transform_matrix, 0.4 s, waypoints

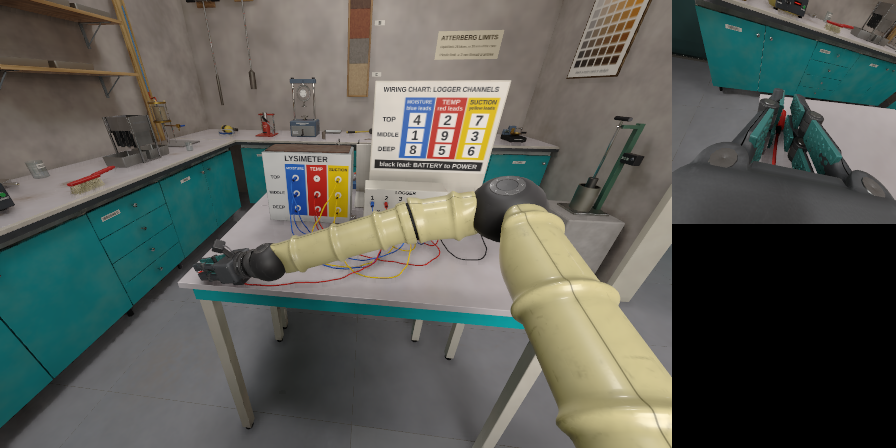R 655 417 886, 25 90 -35, 96 -26 0, 12. Base. Camera 142 9 1318, 88 9 -47, 10 -99 0
matrix: 0.094 0.965 0.245 0.655 0.335 -0.263 0.905 0.417 0.937 -0.003 -0.348 0.886; gripper: 0.012
base: 0.000 0.000 0.000

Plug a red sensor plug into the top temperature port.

matrix: 0.162 0.886 0.434 0.674 0.312 -0.463 0.829 0.395 0.936 0.001 -0.352 0.978; gripper: 0.006
